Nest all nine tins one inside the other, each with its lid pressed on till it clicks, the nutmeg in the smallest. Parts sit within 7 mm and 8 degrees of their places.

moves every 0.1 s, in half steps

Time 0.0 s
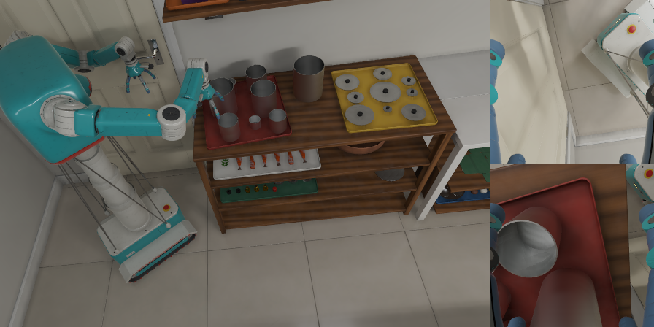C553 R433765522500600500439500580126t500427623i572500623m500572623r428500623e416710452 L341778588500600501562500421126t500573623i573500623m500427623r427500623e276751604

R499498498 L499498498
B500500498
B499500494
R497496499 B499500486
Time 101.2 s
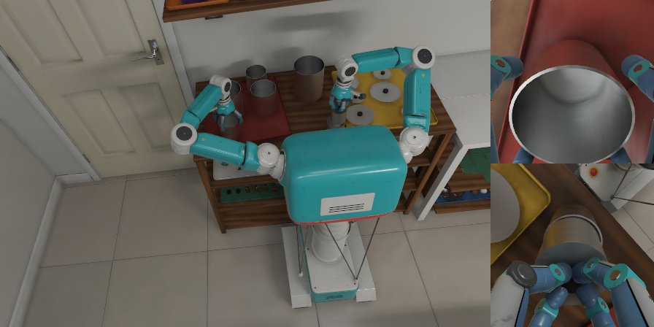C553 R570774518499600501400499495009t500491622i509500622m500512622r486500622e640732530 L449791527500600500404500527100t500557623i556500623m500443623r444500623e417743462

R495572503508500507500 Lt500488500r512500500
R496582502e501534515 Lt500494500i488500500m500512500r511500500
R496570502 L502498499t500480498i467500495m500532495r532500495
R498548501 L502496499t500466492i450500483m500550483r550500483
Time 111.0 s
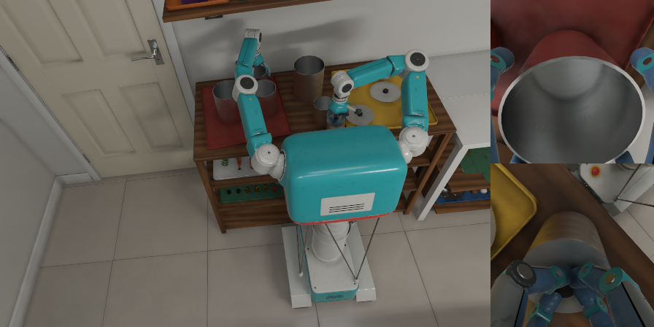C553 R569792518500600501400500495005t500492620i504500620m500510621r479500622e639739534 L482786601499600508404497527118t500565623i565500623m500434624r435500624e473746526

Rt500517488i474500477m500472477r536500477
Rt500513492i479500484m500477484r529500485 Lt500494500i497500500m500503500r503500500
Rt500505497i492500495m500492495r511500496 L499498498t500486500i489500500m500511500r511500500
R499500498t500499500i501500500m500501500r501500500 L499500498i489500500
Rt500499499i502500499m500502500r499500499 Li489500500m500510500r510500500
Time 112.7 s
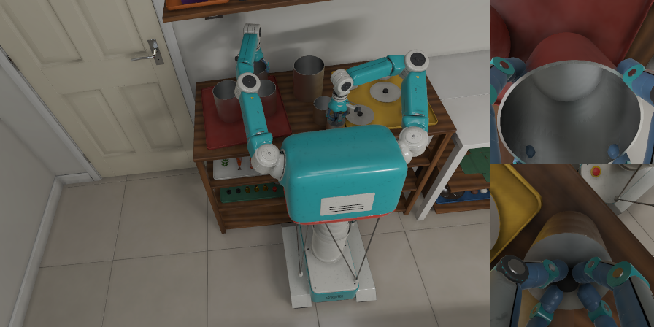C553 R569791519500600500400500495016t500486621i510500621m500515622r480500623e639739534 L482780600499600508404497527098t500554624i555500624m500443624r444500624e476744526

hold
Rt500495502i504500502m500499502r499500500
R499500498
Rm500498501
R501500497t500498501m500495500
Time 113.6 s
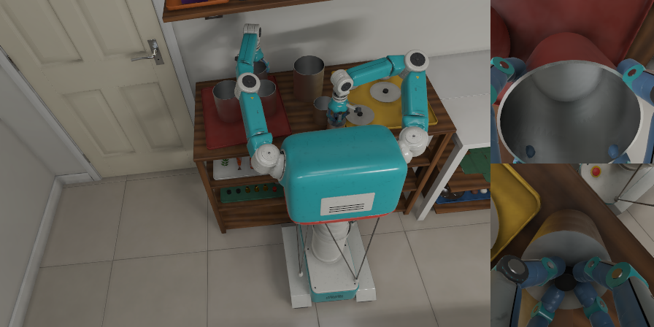C553 R569792519500600500400500495015t500483623i510500622m500511623r481500623e639740534 L482780600499600508404497527098t500554624i555500624m500443624r444500624e476744526

R500496500t500523485i470500475m500468474r533500477
R500486500t500526481i467500469m500465467r536500471
R501470497t500521486i474500479m500472477r530500479
R501440497t500523484i473500477m500470474r534500474
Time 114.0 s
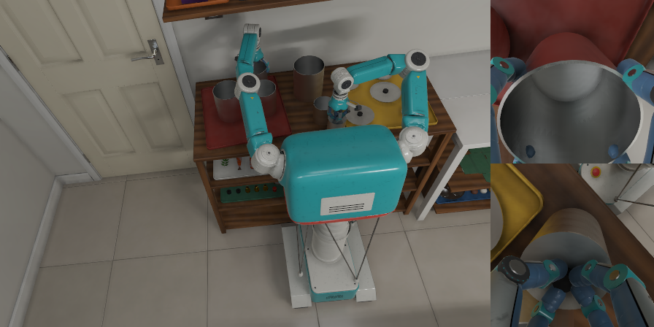C553 R569788519501600500400501495009t500485622i506500620m500507621r483500622e639738534 L482780600499600508404497527098t500554624i555500624m500443624r444500624e476744526

R499410498i474500478m500471475r533500475
R499392498i473500477m500470474r534500474e497448475 Li446499484m499558484r556499484
R496390502t500526481i470500473m500467469r537500469e494448474
R487408524t500528478i468500468m500465464r540500464e483464482
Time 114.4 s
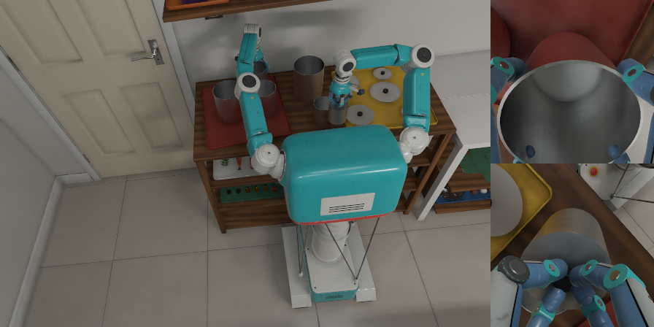C553 R568766520500600500400500495009t500485622i506500620m500507621r483500622e638728529 L482780600499600508404497527098t500554624i555500624m500443624r444500624e476744526

R476434549 Li446499484m499558484r556499484
R464464574e463490497 L499496498i446499484m499558484r556499484
R459488588i468500469m499465464e457492498 Li446499484m499558484r556499484
R465508576e464504504 Li446499484m499558484r556499484
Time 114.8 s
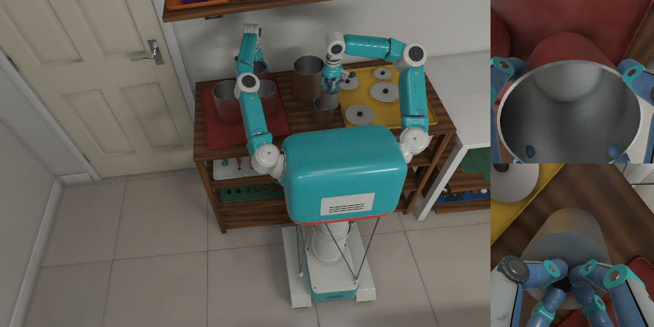C553 R562760535500600500400500495008t500486621i506500620m500507621r483500622e631725528 L482780600499600508404497527098t500554624i555500624m500443624r444500624e475743526

R476520551e474514510 Li446499484m499558484r556499484
R488516526e488512508 Li446499484m498558484r556499484
Li446499484m498558484r556499484
Li446499484m498558484r556499484
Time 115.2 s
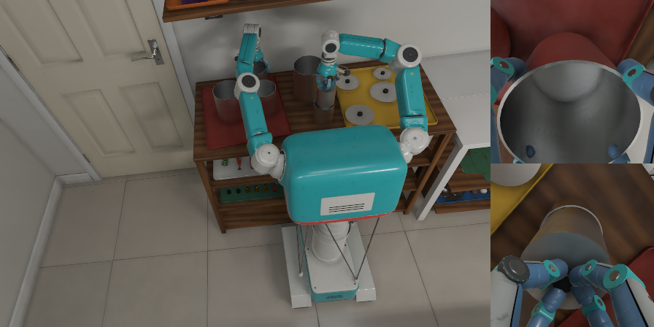C553 R559763542500600500400500495008t500486621i506500620m500507621r483500622e627728529 L482780600499600508404497527098t500554624i555500624m500443624r444500624e475743526

Li446499484m498558484r556499484
Rt500528477i469499470m499465464r540499463 Li446499484m498558484r556499484
Ri469499470m499465464 Li446499484m498558484r556499484
Rm499465465r540499463 Li446499484m498558484r556499484
Ri469499471m499465465r540499463 Li446499484m498558484r556499484
R500496496i469499471m498465465r540499463 Li446499484m498558484r556499484
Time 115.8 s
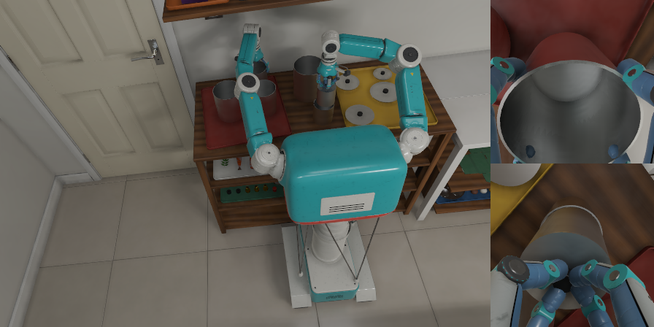C553 R559763542500600500400500495008t500486621i506500620m500507621r483500622e627727529 L482780600499600508404497527098t500554624i555500624m500443624r444500624e475743526

Ri469499471m498465465r540499463 Li446499484m498558484r556499484
R501494497i469499471m498465465 Li446499484m498558484r556499484
Ri469499471m498465464r540499462 Li446499484m498558484r556499484
R498510496504500500500i469499471m498465464r540499462 Li446499484m498558484r556499484
R495540494514500502500i469499471m498465464r540499462 Li446499484m498558484r556499484
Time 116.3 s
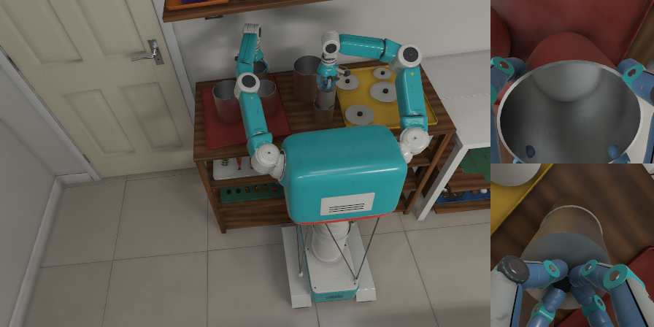C553 R559764542500600501400500495008t500486621i506500620m500507621r483500622e628728529 L482780600499600508404497527098t500554624i555500624m500443624r444500624e475743526

R493570494514500502500t499528478i469499472m498465465r540499462 Li446499484m498558484r556499484
R496590497508500503500t499528478i469499472m498465465r540499462 Li446499484m498558484r556499484
R498592501t499528478i469499472m498465465r540499462e507538519 Li446499484m498558484r556499484
R498576501i469499472m498465465r540499462 Li446499484m498558484r556499484
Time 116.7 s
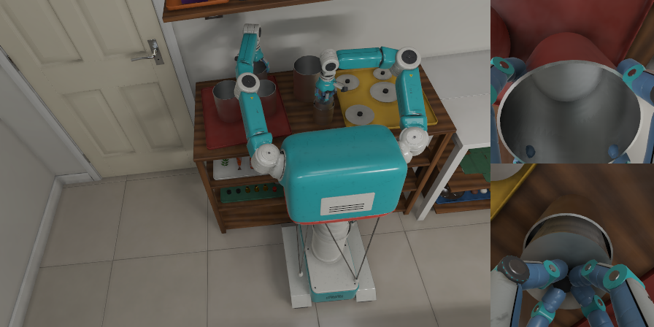C553 R558783542499600508400499495008t500486621i506500620m500507621r483500622e630735533 L482780600499600508404497527098t500554624i555500624m500443624r444500624e475743526

R499552498t499528477i470499472m498465464r540499461 Li446499484m498558484r556499484
R499532498t499528477i470499472m498465464r540499461 Li446499484m497558484r556499484
R501516497t499528477i470499472m498465464r540499461 Li446499484m497558484r556499484
Rt499528477i470499473m498465465r540499461 Li446499484m497558484r556499484
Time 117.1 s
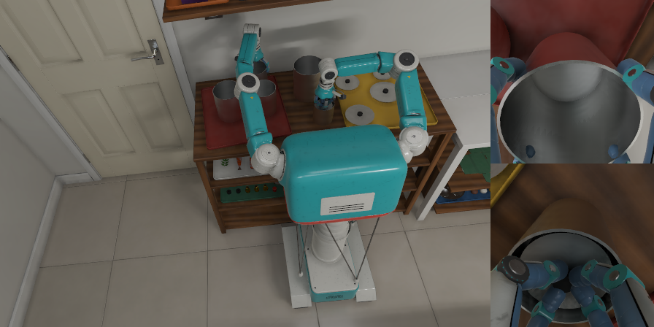C553 R557791542499600508400499495008t500486621i506500620m500507621r483500622e630739535 L482780600499600508404497527098t500554624i555500624m500443624r444500624e475743526

Rt499528478i470499473m498465465r540499461 Li446499484m497558484r556499484
Rt499528478i470499474m497465465r540499461 Li446498484m497558484r556498484
Rt499528478i470499474m497465465r540499461 Li446498484m497558484r556498484
Rt500516491i483499489m498479485r525499484 Li446498484m497558483r556498484
R501498497t500500499i499500500m500499500r501500500 Li446498484m497558483r556498484
R501496497t500499500i501500500m500501500r499500500 Li446498484m497558484r556498484
Rt500498500i502500500m500502500r498500500 Li446498484m497558484r556498484
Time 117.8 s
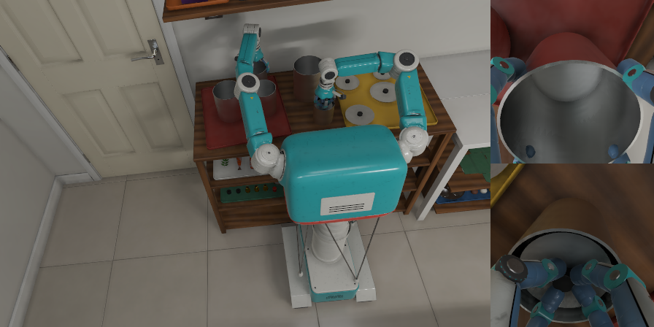C553 R557791542499600508400499495012t500484621i508500621m500509622r481500623e630739535 L482780600499600508404497527098t500554624i555500624m500443624r444500624e475743526

Rt500497499i503500499m500503499r498500499 Li446498484m497558483r556498484
Rt500497500i504500500m500503500r498500500 Li446498484m497558483r556498484
Rt500497500i503500500m500503500r498500500 Li446498484m497558483r556498484
Rt500501500m500502500 Li446498484m497558483r556498484
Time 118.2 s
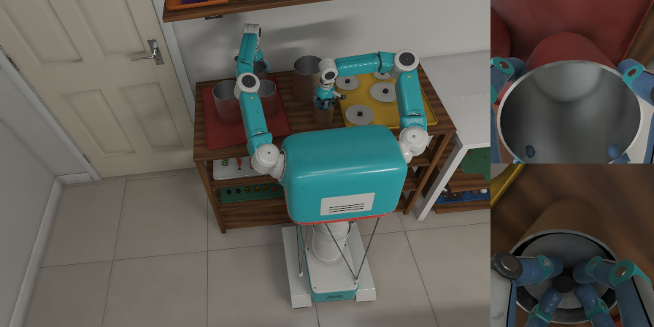C553 R557791542499600508400499495018t500481621i511500620m500512621r478500622e630739535 L482780600499600508404497527098t500554624i555500624m500443624r444500624e475743526

R499488498t500500501i507500501m500506501 Li446498484m497558483r556498484
R499474498t500499501i509500502m500508501r501500500 Li446498484m497558483r556498484
R499464498t500497501i509500502m500508501r500500501 Li446498485m497558484r556498484
R501462497t500497501i507500502m500506501 Li446498485m497558484r556498484
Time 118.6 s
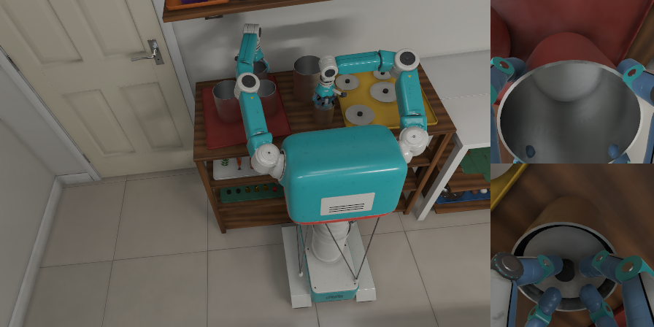C553 R557787542499600508400499495026t500480622i518500622m500519622r478500622e630737534 L482780600499600508404497527098t500554624i555500624m500443624r444500624e475743526

R501472497 Li446498485m497559484r556498484
Li446498485m497559484r556498484
R500494500 Li446498485m497559484r556498484
Li446498485m497559484r556498484
